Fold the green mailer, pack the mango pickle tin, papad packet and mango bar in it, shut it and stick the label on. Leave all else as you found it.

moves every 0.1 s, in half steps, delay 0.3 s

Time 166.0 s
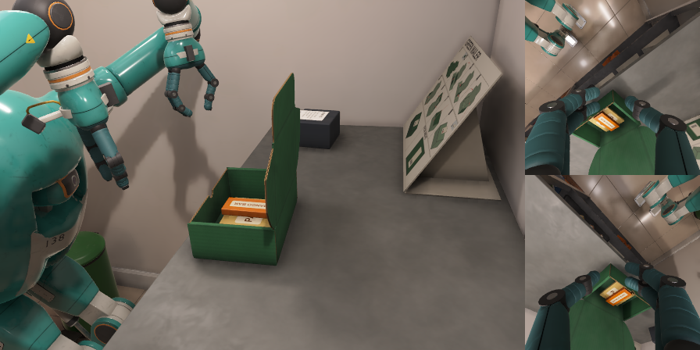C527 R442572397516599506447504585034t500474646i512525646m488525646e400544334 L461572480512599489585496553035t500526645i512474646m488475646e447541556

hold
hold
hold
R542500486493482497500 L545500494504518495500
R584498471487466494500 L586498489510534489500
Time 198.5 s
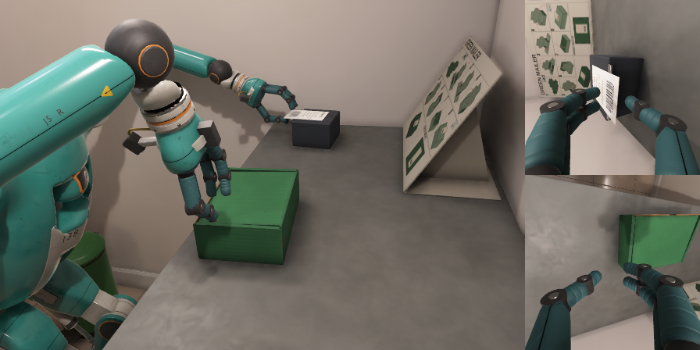C527 R481577382520594528515469594030t500476646i512523646m488522646e410550331 L515600546582547467456588518034t500526646i512475647m488475647e399556593

Lt500495500i500505500m500505500
Lt500495500i500505500m500506500
Lt500495500i500505500m500506500
Lt500495500i500505500m500506500
Lt500495500i500505500m500506500
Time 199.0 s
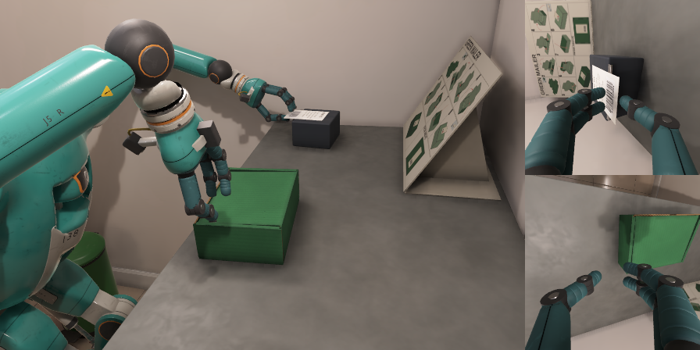C527 R481577382520594528515469594030t500476646i512523646m488522646e410550331 L515600546582547467456588518018t500518645i512483647m488483647e399556593

Lt500495500i500505500m500506500
Lt500495500i500505500m500506500
Lt500495500i500505500m500505500
Lt500499500i500501500m500502499
Lt500488494i500509496m500510495
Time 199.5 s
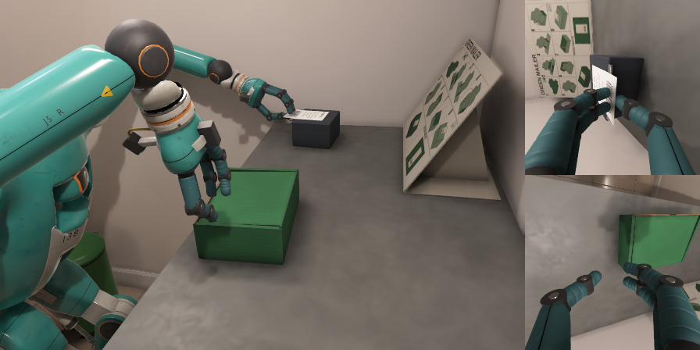C527 R481577382520594528515469594030t500476646i512523646m488522646e410550331 L515600546582547467456588518003t500511645i512490647m488491647e399556593

Lt500477486i500517491m500519490
Lt500470479i500523486m500525485
Lt500472481i500522487
L494496504i500523487m500525485
L486490507m500525486
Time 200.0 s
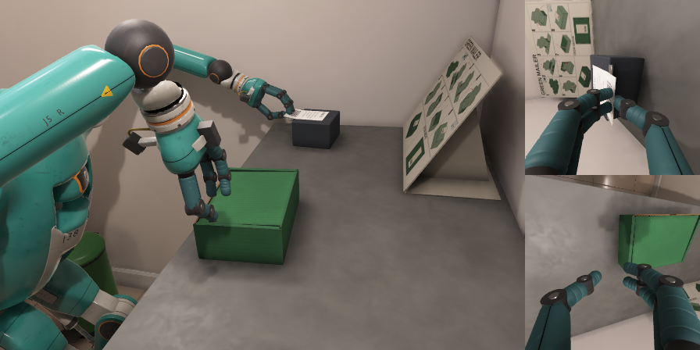C527 R481577382520594528515469594030t500476646i512523646m488522646e410550331 L515599546582547466457588518000t500507645i512494646m488494647e399556593

L478482510i500522488
L475474511t500474483i500523487
R500500500 L477472507
L478468510
L475462511
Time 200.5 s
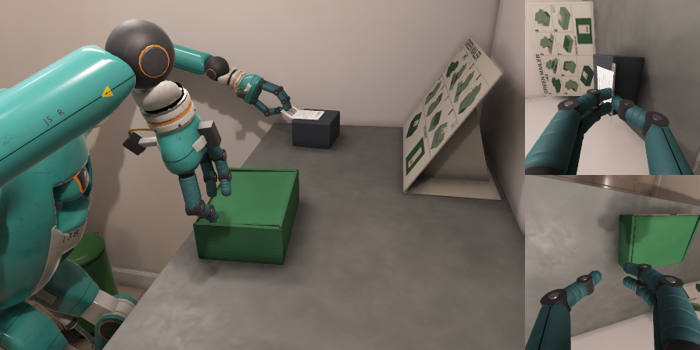C527 R481577382520594528515469594030t500476646i512523646m488522646e410550331 L512596548582547467457588518000t500505643i512494646m488494646e396555594

L473454510e465504504
L478446510498502495500e467508505
L486440502495500491500
L496438480494500489500
L505444456493498486500
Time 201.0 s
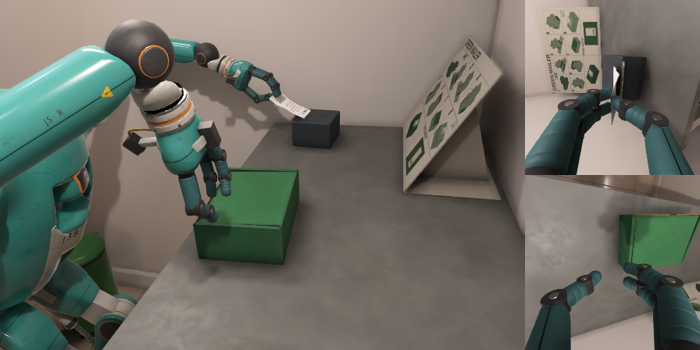C527 R481578382520594528515469594030t500476646i512523646m488522646e410550331 L505586551582546466457589518000t500505643i512494646m488495646e387554594

L518466427497496488500
L527488404499496493500t500475485i500524486
L531498395498496495500
L531498395498496495500
L528496396498496495500
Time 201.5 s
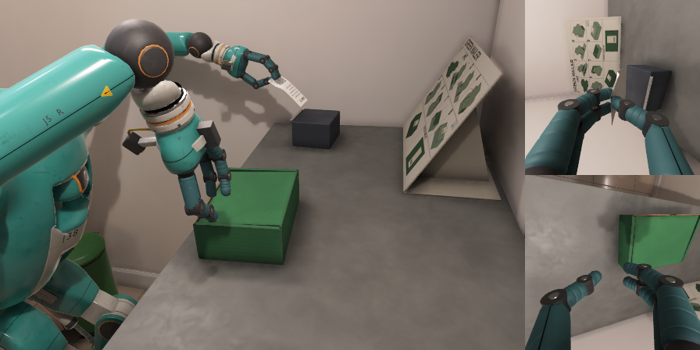C527 R481577382520594528515469594030t500476646i512523646m488522646e410550331 L506573539587536466466593514000t500505643i512494646m488495646e388554594

L526496395498496495500
L522498396498494495500
L516500395497494497500e599502447
L506500392497496497500e594500440
L495500392498496495500e588498433
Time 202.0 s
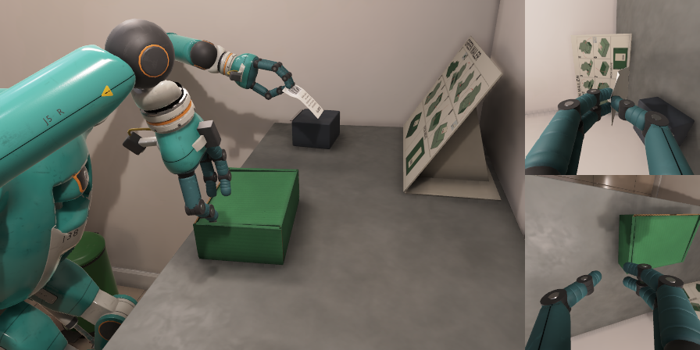C527 R481577382520594527515469594030t500476646i512523646m488522646e410550331 L514572510589533469470595511000t500505643i512494646m488495646e413554589

L483500393498496495500
L475500396500496496500
L466500398500496496500
L455500402498496495500e563496410
L447500405498496495500e556492403
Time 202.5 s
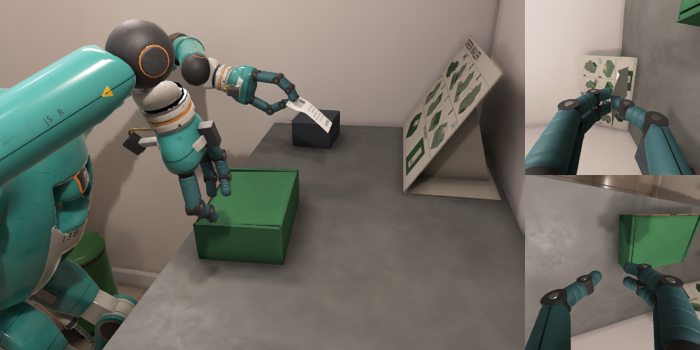C527 R481577382520594527515469594030t500476646i512523646m488522646e410550331 L513572481592529472473596508000t500505643i512494646m488495646e438555572

L441500409499496497500e549490395
L440500411499496497500e541490391
L440500411499496497500e532488383
L438500410499496497500e524492377
L439502412500496496500e513492376
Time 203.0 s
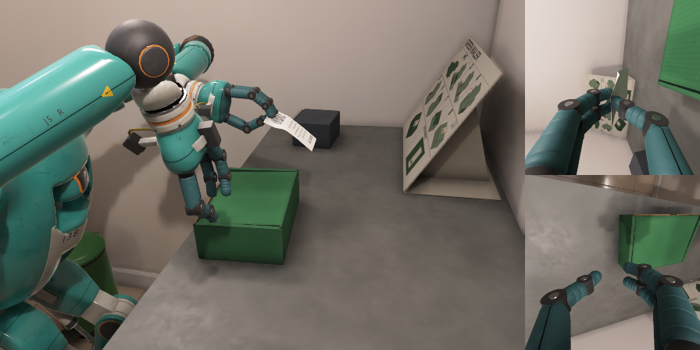C527 R481577382520594527515469594030t500476646i512523646m488522646e410550332 L499572455594525476476597506000t500505643i512494646m488495646e455554547

L444510417500496496500e506502382
L453522425499496497500t500476485i500525485m500525485e500512394
L470544446e500522425
L486554469499500497500e499526453
L495536487e501520478
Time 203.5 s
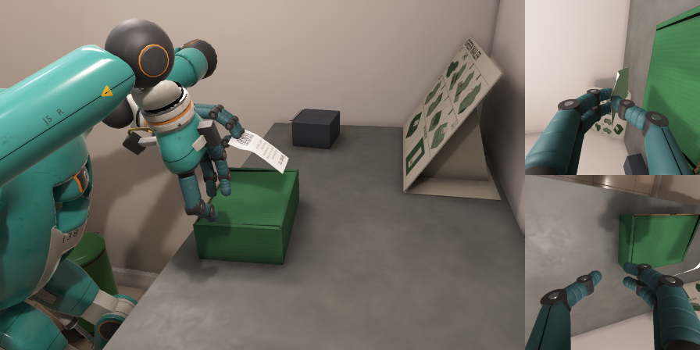C527 R481577382520594528515469594030t500476646i512523646m488522646e410550332 L482575430595522480479598505000t500505643i512494646m488495646e461553509

L500514496500500500500
L500502500
hold
hold
hold
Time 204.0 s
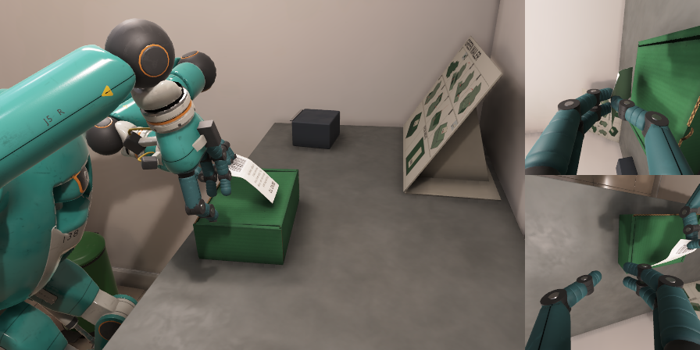C527 R481577382520594528515469594030t500476646i512523646m488522646e410550332 L481582426596520480480598504000t500505643i512494646m488495646e461557502

hold
L500502500
hold
hold
hold
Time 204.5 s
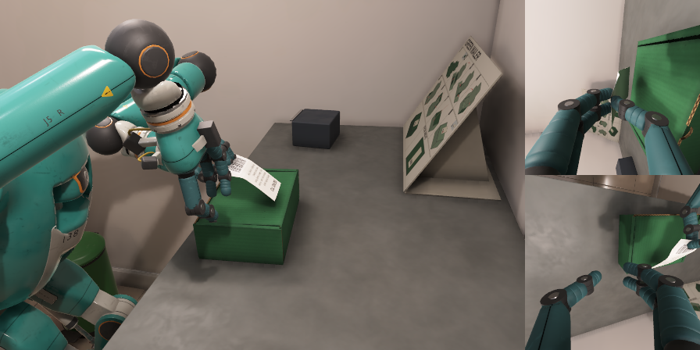C527 R481577382520594528515469594030t500476646i512523646m488522646e410550331 L480582426596521480480598504000t500505643i512494646m488495646e461557502

R514506531494488504500 L502512501
R529514562487476509500 L503526499
R537518577484470510500 L504532500
R535516576485470509500 L504528502t500477486
R534514575483472508500e574490574 L498522499501500503500
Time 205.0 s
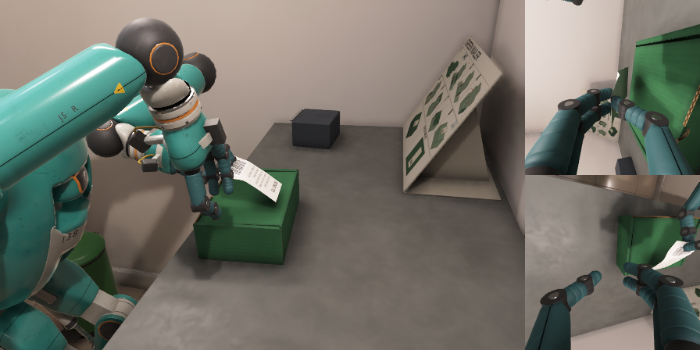C527 R483579388514596525507474596030t500476646i512523646m488522646e418550336 L481585426596521480480598504000t500505643i512494646m488495646e461559502

R534516573483472508500e569488580 L496518498502500505500
R534516575485470509500 L497514501502500514500
R533518572485470509500 L495508502505500527500e500490509
R532524570486472507500 L493502501506500534500
R528532564486476507500 L493498501506500534500
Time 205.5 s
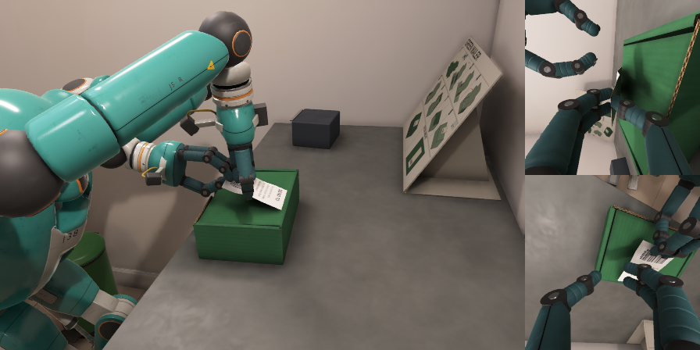C527 R492583406501599514484487598030t500476646i512523646m488522646e435549352 L481591426595524480477597505000t500505643i512494646m488495646e461562501

R520544542489484504500 L495502502503500521500e496472509
R510548520496492500500 L499500502501500507500
R502532505500498500500
hold
L500500500
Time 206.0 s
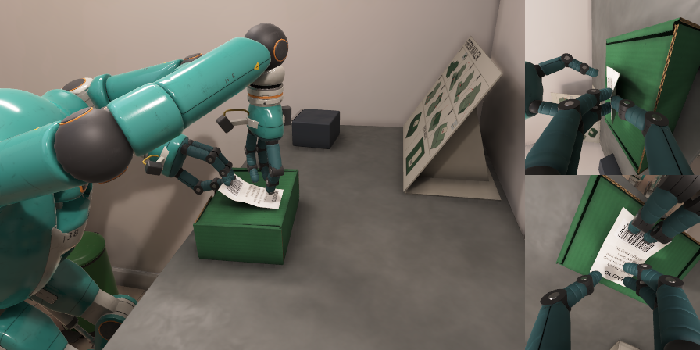C527 R499592422493600501464496593030t500476646i512523646m488523646e447551374 L479592427587547482454589509000t500505643i512494646m488495646e461559504

hold
hold
R500508500
R500514500
R500516500e500500496 Lt500477487i500526484m500526485
R500516500
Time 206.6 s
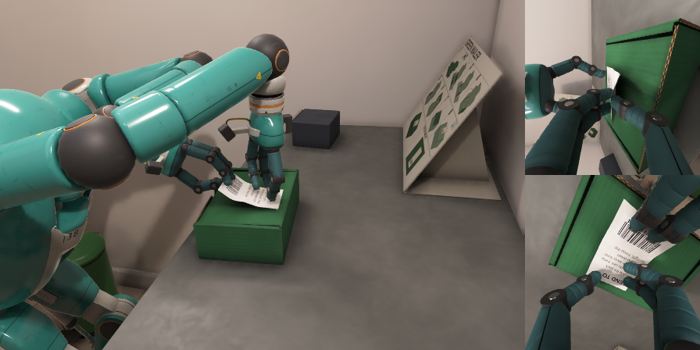C527 R499594422493600502464496593030t500476646i512523646m488523646e448553374 L479592426586547482454588509000t500505643i512494646m488495646e461557504

R500518500
R501522498
Ri500501501
hold
hold
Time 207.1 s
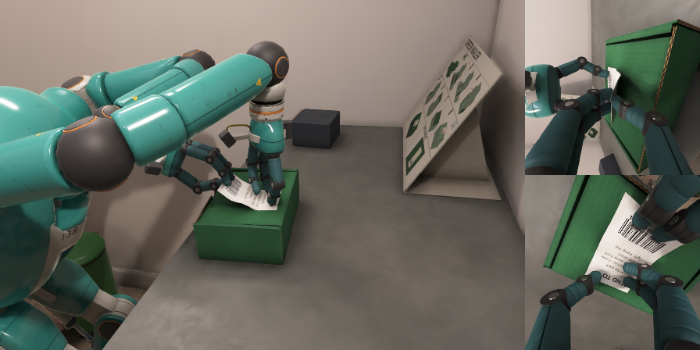C527 R499597422494600502464496593029t500476645i512522646m488523646e448553373 L479592426586547482454588510000t500505644i512494646m488495646e461557504

R500520500t500499501i500501502 Lt500488494i500514493m500513493
L504496500t500499500i500501500m500501500
L504494500t500501500i500499500m500499500
L504494500t500503500i500497500m500497500
L504494500t500503499i500496499m500496499
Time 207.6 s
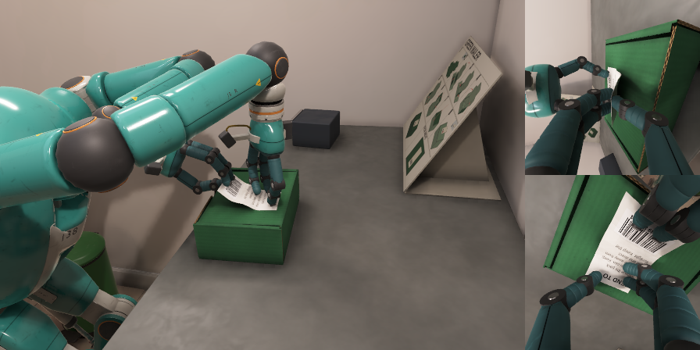C527 R499597422494600502464496593029t500477645i512522646m488523646e448553373 L479592426586547482454588510000t500506644i512494646m488495646e461557504

Rt500498502i500502501 L504494500t500508500i500492500m500490500
Lt500518499i500484500m500483500
L503496499t500520499m500484500
Rt500497502 L504496500t500518499i500489500
Ri500500499 L506496501t500512499
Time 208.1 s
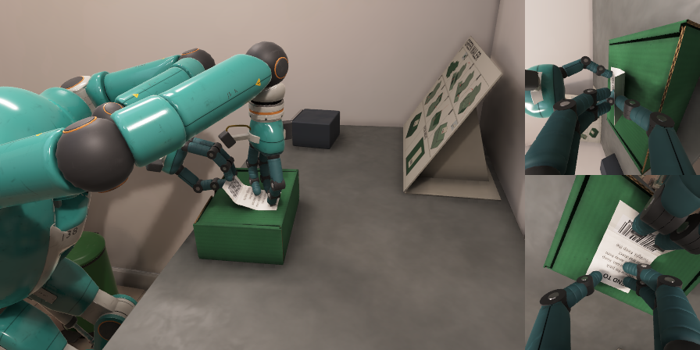C527 R499597422494600501464497593028t500477645i512523647m488523646e448553373 L480590426587547482454588509009t500514645i512488646m488488646e461556504

Ri500499499 L506496501t500507500
Rt500496502 L506496501t500502500
L504496500t500499501
L504496502t500497501
L502496501t500496501
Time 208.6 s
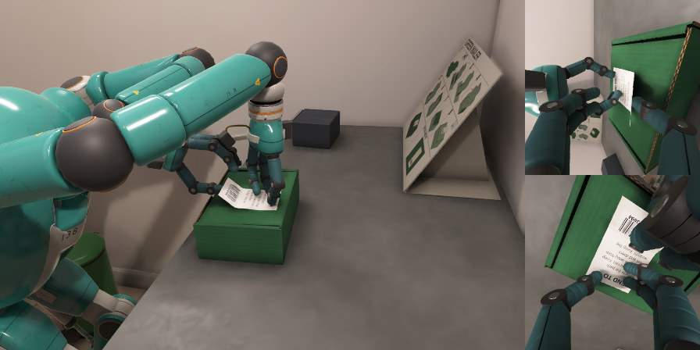C527 R499597422495600501464498593029t500477645i512523647m488523646e448553373 L480589426587547482454588509044t500536644i512475646m488475646e461555505

Rt500496502 L499498502t500495501
L497500501t500495501
Rt500495502 L495500502t500495501
L490500502e495486496
L488500503t500497500e494480495
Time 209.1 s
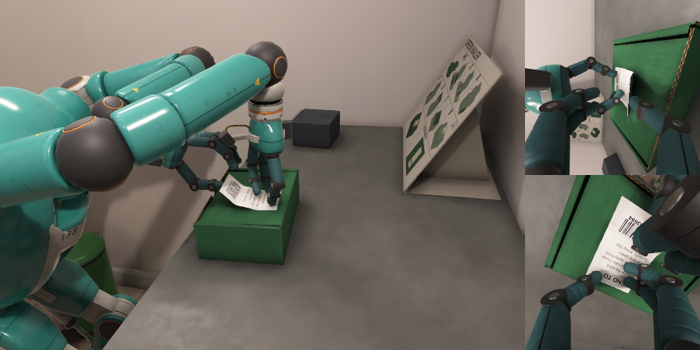C527 R499597422495600501464498593029t500477645i512523647m488523646e448553373 L480588426587547482454588509039t500531645i512474646m488475646e461555505

L483498503t500496499e494480495
L476494504e492474494
R500520500501498503500i500501501 L466492506e488464492
R501520498 L460494506t500496498e485460489
Rt500493503 L470496504t500496498e490472493
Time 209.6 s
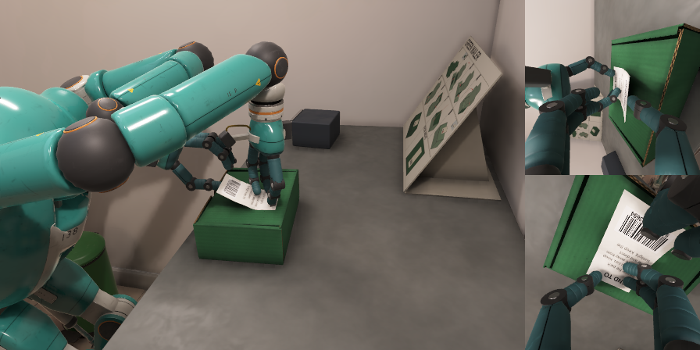C527 R499597422494600501464497593028t500477645i512522646m488523646e448553373 L477588427587546482454589509037t500529647i512474646m488475646e460552504

hold
Rt500492503
Lt500501500
Rt500491502 L503500499
Lt500502500
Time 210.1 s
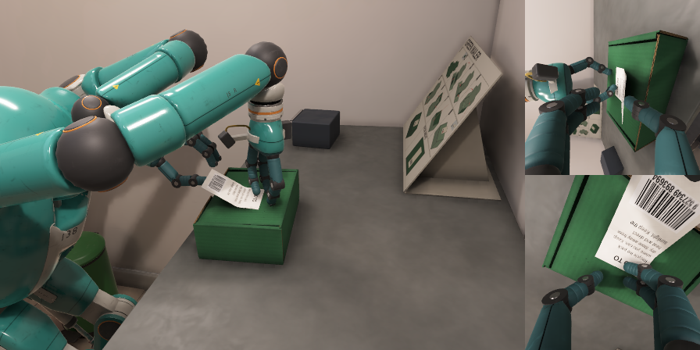C527 R499597422495600501463497593028t500478645i512524647m488523647e448553373 L471587428587547482454588510033t500525645i512474646m488475646e457545502

Rt500491502
Rt500490503 L503502497t500502500
hold
hold
Rt500490503
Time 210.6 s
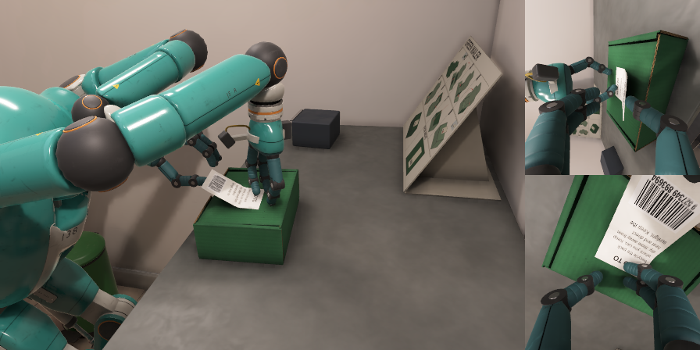C527 R499598423495600501463497593029t500477645i512524647m488523647e448553373 L471587428587547482454588509035t500527645i512474646m488475646e457545502

Lt500500501
Rt500489503
R502510496
R502494496
R503478495
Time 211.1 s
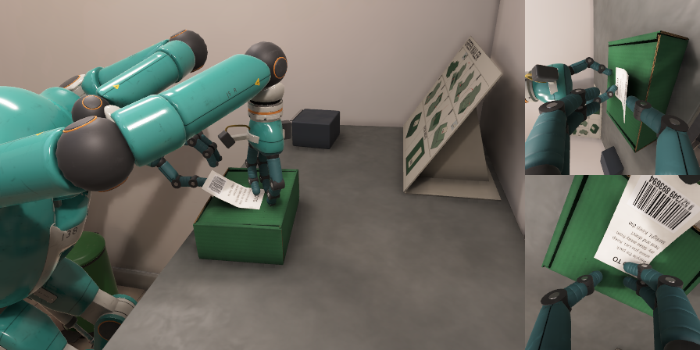C527 R499597423495600501463497593029t500477645i512524647m488523647e448553373 L471587428587547482454588510036t500528645i512474646m488475646e457545502

R501466498t500497500
R499468502t500506498 L503498499
Rt500508498 L509500500e497490503
R500498500t500507498 L516500499e494484504
L517498497e494484504
